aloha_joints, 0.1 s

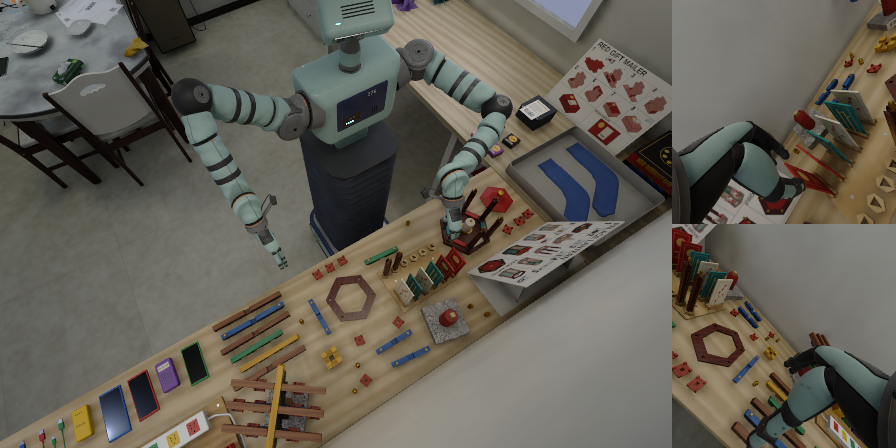R joints 7 137 -47 130 28 -3 95, 315 -461 1079, 0 0 -100, 100 0 0, 81, tips 13 -10 103, 18 89 104, 3 90 105. L joints 74 41 -73 98 69 -78 87, 528 49 1031, 1 0 -100, -97 26 -1, 17, tips 13 -18 104, 13 -61 105, 5 -36 63. Torso joints 351. Base. Camera 765 -464 2052, -40 19 -90, 51 86 -4
[1.296, 0.717, -1.277, 1.717, 1.204, -1.363, 1.521, 0.22, 0.013, -0.018, 0.104, 0.013, -0.061, 0.105, 0.005, -0.036, 0.063, 0.121, 2.391, -0.814, 2.261, 0.487, -0.051, 1.664, 1.00, 0.013, -0.010, 0.103, 0.018, 0.089, 0.104, 0.003, 0.090, 0.105, 0.351, 0.000, 0.000, 0.000]

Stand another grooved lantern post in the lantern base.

[1.332, 0.564, -1.303, 1.667, 1.201, -1.504, 1.738, 0.22, 0.013, -0.018, 0.104, 0.013, -0.061, 0.105, 0.005, -0.037, 0.062, 0.123, 2.391, -0.816, 2.261, 0.487, -0.050, 1.663, 1.00, 0.013, -0.010, 0.103, 0.018, 0.089, 0.104, 0.003, 0.090, 0.105, 0.351, 0.000, 0.000, 0.000]
